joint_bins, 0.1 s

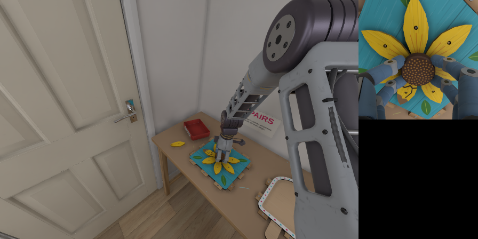R joints -12 44 109 0 27 -170, 782 114 37, 0 0 -100, -100 -4 0, 38, tips 19 -27 146, 18 27 146, -18 27 146, -18 -27 146. Torso joints 449. Head 15 37. Camera 278 212 634, 77 21 -60, 26 -97 0

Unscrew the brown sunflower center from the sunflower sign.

128 128 128 128 128 128 46 129 123 130 128 135 131 128 135 130 128 121 131 128 128 128
